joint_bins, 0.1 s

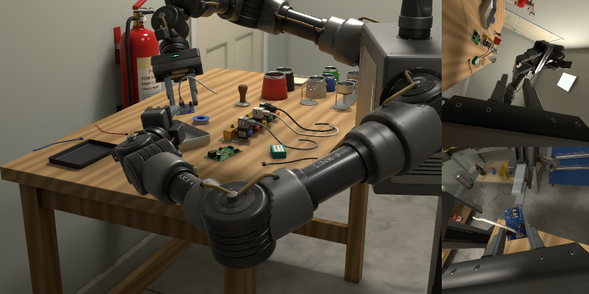R joints 104 30 -87 90 -60 43 -107, 527 -59 229, -23 68 -69, 97 17 -16, 39. L joints 69 38 -72 96 -17 43 -9, 531 27 216, -17 -98 6, 17 3 99, 32. Torso joints 638. Base. Camera 318 1320 634, 9 -93 -35, -100 -9 -1

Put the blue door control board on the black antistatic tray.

128 128 128 128 128 128 128 0 128 128 128 128 128 128 128 74 128 128 128 128
